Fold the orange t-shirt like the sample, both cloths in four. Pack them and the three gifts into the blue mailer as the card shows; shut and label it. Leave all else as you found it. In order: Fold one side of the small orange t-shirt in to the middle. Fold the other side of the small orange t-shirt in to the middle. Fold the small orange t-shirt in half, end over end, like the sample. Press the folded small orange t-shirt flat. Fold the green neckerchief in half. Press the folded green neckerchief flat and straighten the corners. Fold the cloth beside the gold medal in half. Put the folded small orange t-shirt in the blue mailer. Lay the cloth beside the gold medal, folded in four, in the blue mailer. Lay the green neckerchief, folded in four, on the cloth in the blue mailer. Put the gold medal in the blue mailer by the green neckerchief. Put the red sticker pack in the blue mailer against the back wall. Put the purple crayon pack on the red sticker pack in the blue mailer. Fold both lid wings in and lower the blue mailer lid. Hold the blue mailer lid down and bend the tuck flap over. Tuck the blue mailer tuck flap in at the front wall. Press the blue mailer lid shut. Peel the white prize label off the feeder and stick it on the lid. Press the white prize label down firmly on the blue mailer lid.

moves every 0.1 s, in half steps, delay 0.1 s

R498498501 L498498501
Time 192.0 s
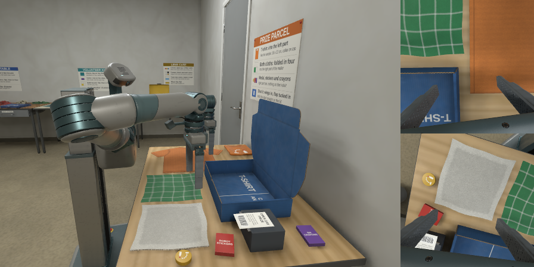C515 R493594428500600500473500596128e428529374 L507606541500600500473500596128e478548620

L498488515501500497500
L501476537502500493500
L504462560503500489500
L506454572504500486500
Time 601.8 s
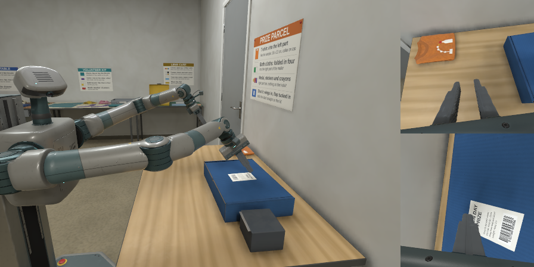C515 R560614489556582511420557485000e461567423 L508584583554584511519500402031e396553605

R508522498500500500500
R501516497
R499510496
R497506497
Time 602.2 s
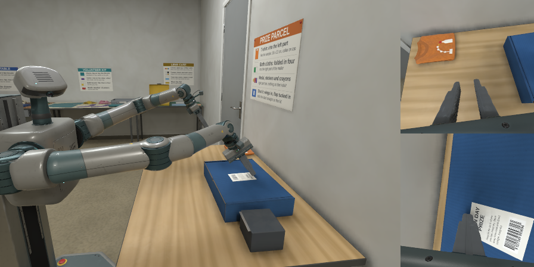C515 R562618489556582511419557484000e460569425 L508584583554584510519500402031e396553605

hold
hold
R497504497
R495504497
R486504494
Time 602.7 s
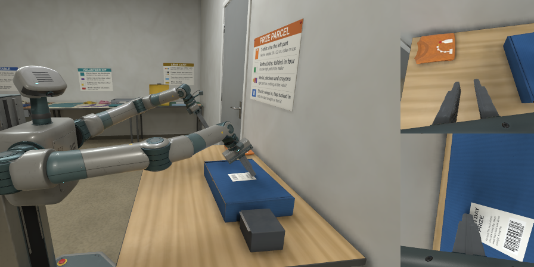C515 R562618489556582511420557484000e460569425 L508584583554584510519500402031e396553605

R472504492e507496469
R461504489e509496455
R457504488e510500457
R455504491e508504464
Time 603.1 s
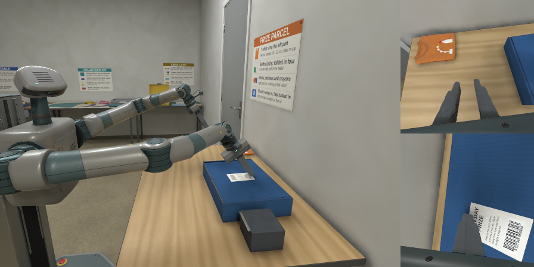C515 R558618488557581511420558485000e462568417 L508584583554584510519500402031e396553605

R457504490
R457504490
R457504490
R457504490
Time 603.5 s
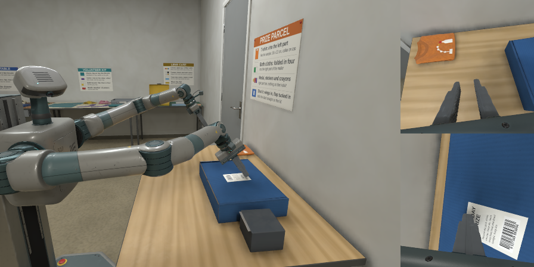C515 R552618487557581511420558485000e463568410 L508584583554584510519500402031e396553605

R457504490
R457504490
R457502490
R457502490
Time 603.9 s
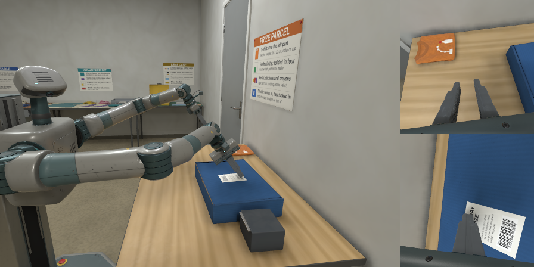C515 R545618486557582511420558484000e464568404 L508584583554584510519500402031e396553605

R459502490
R460502492
R462502491
R470502492
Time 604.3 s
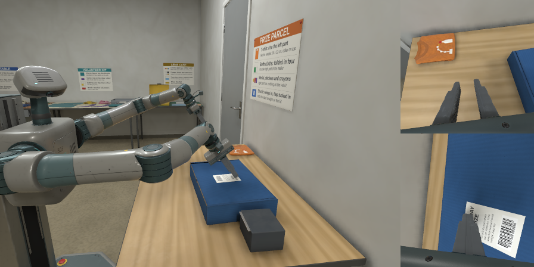C515 R538618485557582511420558484000e464567400 L508584583554584510519500402031e396553605

hold
hold
hold
hold
R499502498
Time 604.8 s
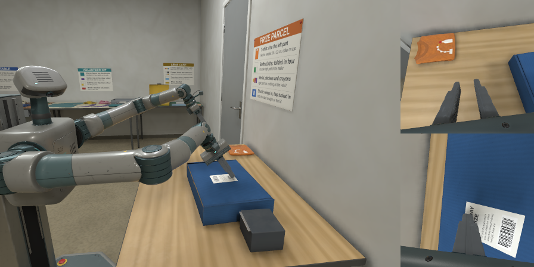C515 R537618484557582511420558484000e464567399 L508584583554584510519500402031e396553605

R502502499e499496511
R508502500
R517502501
R526502502
R533502504
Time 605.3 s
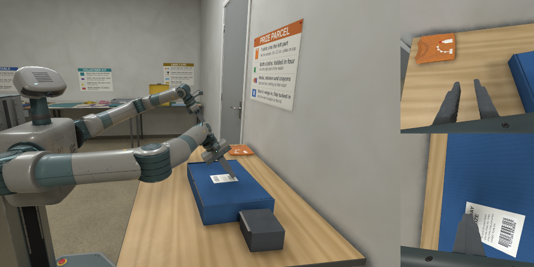C515 R539618485556582511419557484000e464567401 L508584583554584510519500402031e396553605

R539502505
R544502505
R546504507
R547504508
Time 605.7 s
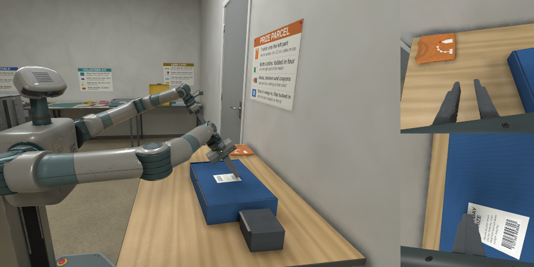C515 R544618486555582511419557484000e463567406 L508584583554584510519500402031e396553605

R546504507
R546504507
R542502506
R537502505
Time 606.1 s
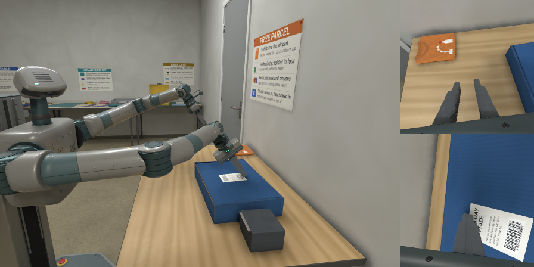C515 R552618487556582511419557484000e463568414 L508584583554584511519500402031e396553605

R532504503
R526504502
R519504500
R513504500
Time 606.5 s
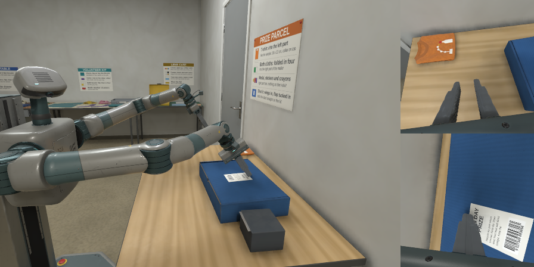C515 R558618488556582511419557484000e462569419 L508584583554584511519500402031e396553605

hold
R504504499
hold
hold
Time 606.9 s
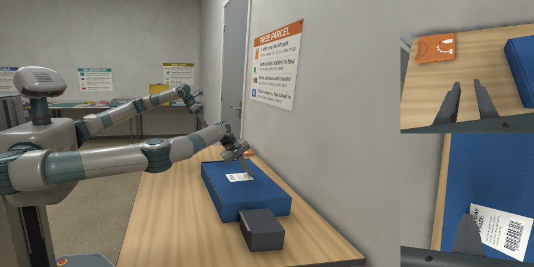C515 R559618488556582511419557484000e461569421 L508584583554584510519500402031e396553605

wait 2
R499496498
R495490497
R475488495
R453490492
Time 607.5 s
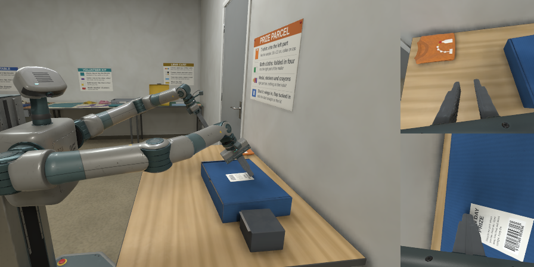C515 R559617488556582510419557484000e461568420 L508584583553584510519500402031e396553605

R453500492e510500457
R472510492e503500476
Re499502498
hold
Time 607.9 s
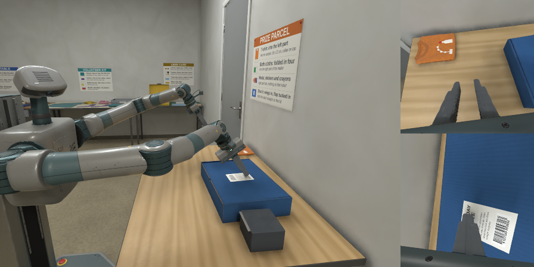C515 R553618487556582511420557485000e463567413 L508584582554584511519500402031e396553605

R497494499
R495488497
R479488494
R464490492
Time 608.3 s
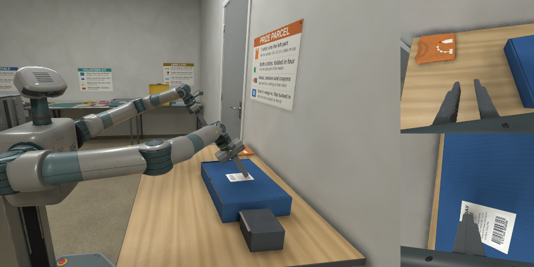C515 R553617487556582511419557484000e463567412 L508584583554584510519500402031e396553605

R466500492
R481510493
R492512496
R497506497
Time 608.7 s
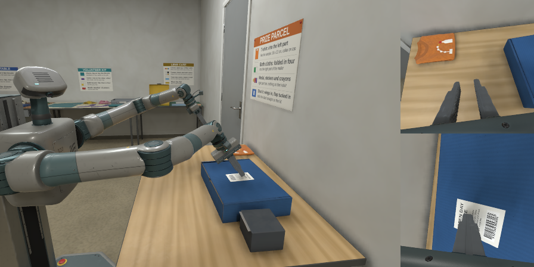C515 R548618487556582511419557484000e463567408 L508584582554584510519500402031e396553605

R497494499
R495488497
R479486494
R465490490
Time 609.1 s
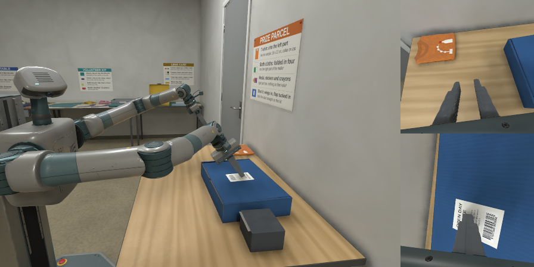C515 R547617486556582511419557484000e463567408 L508584583554584510519500402031e396553605

R468502491
R479510494
R492512496
R497506499
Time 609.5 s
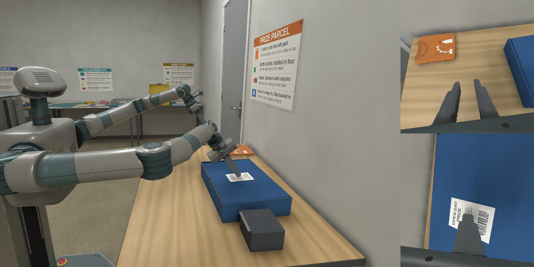C515 R544618485556582511419557484000e464567404 L508584582554584510519500402031e396553605

R497494499
R495488497
R480486496
R466490492
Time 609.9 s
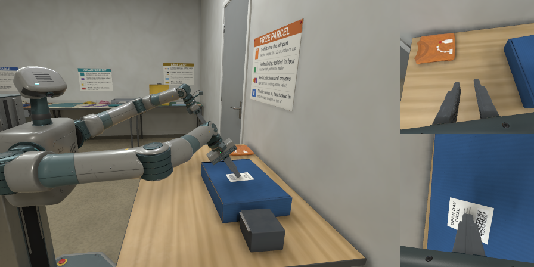C515 R543617485556582511419557484000e464567404 L508584583554584510519500402031e396553605

R468500491
R481510493
R492512496
hold
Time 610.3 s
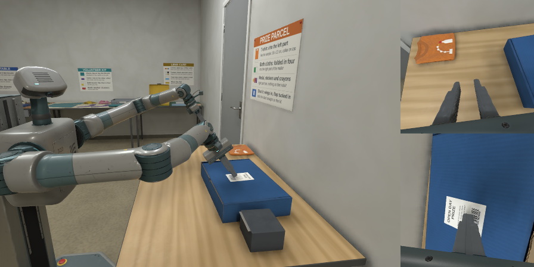C515 R539618484556582511419557484000e464567401 L508584582554584510519500402031e396553605

R497494499
R495486497
R479486494
R465490490
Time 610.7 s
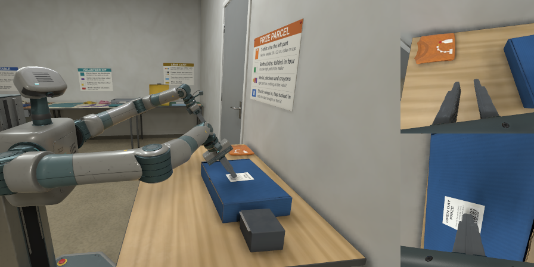C515 R539617485556582511419557484000e464567400 L508584583554584510519500402031e396553605

R468502491
R479510494
Re501502502
R497506499
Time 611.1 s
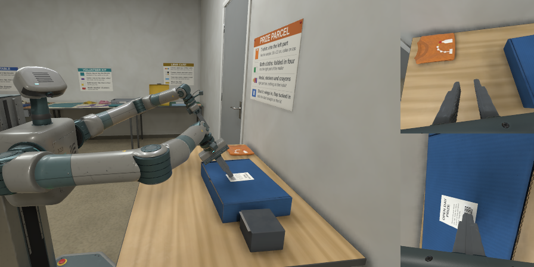C515 R534618484556582511419557484000e464567398 L508584583554584510519500402031e396553605

hold
hold
hold
R499490498
R497480497500500500510
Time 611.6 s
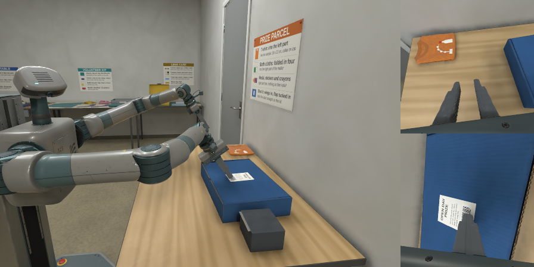C515 R534618484556582511419557484000e464566398 L508584583554584510519500402031e396553605

R484462495501500496508
R466450492502500493508
R448442487503500489500
R438442482503500489522
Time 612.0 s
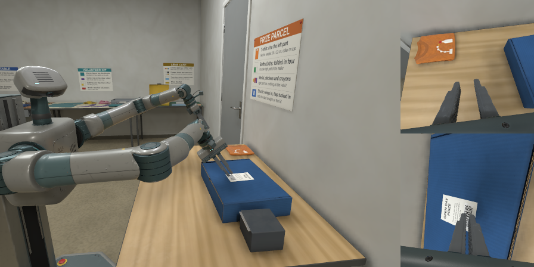C515 R531612483558581511421559485016e463563394 L508584583554584510519500402031e396553605

R431444473502500487500
R427450466503500489516
R424454459503500489500e491472450
R425460454503500489512
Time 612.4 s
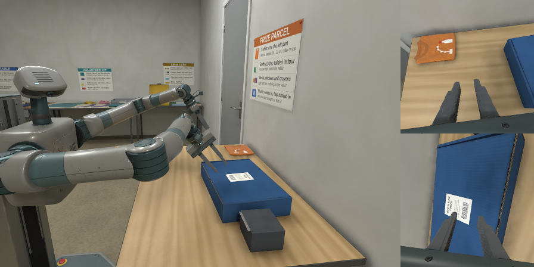C515 R520603479564576512426565486048e462558385 L508584583554584510519500402031e396553605

R426468452501500489500
R435476453501500491500
R456486466
hold
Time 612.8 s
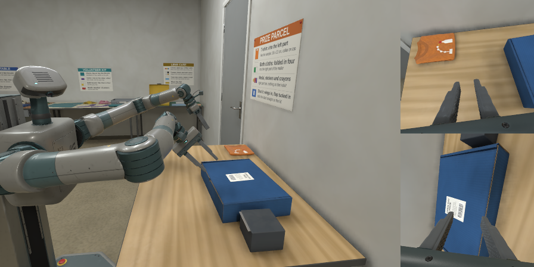C515 R507598471569571514430571487060e460555377 L508584583554584510519500402031e396553605

hold
hold
hold
hold
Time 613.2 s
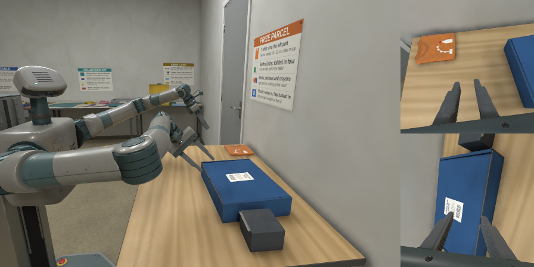C515 R506598470569571513430570487060e460555376 L508584583554584510519500402031e396553605

R490482488499500498515 L497496497500500500527
R482468476499500498534 L497496497500500500540
R475452466 L497496497500500500540
R471444461500500500519 L497496497500500500540
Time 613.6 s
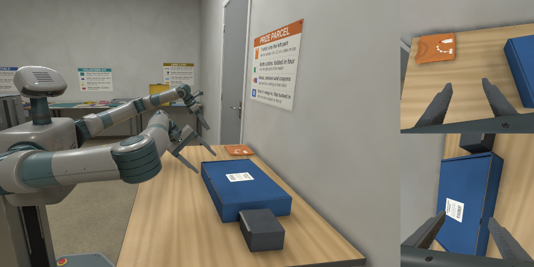C515 R504593466570571513431571486108e459553374 L508584582553584510519500402089e396553605

R470442459 L499498498500500500534
R469442460500500500515 L499498498500500500524
R471446461
R475452466e483470472
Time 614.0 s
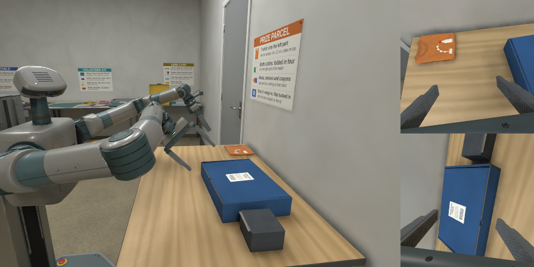C515 R499583460570571513431571486128e456547368 L508584582553584510519500402128e396553605

R484466476
R490482487
hold
hold
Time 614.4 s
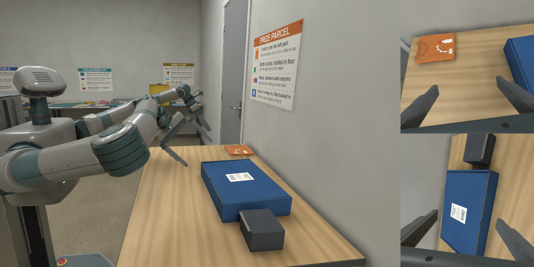C515 R497580458570571513431571486128e454544365 L508584582553584510519500402128e396553605

hold
hold
R499498496
hold
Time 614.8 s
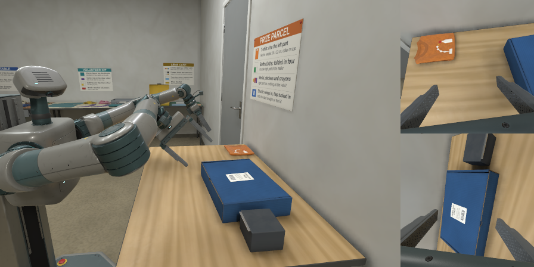C515 R497580458570571513431571486128e454544365 L508584582553584510519500402128e396553605

hold
hold
hold
hold
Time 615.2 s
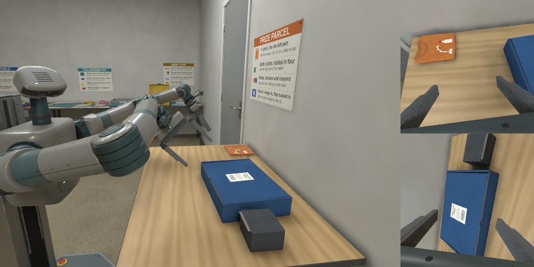C515 R497580458570571513431571486128e454544365 L508584582553584510519500402128e396553605

done
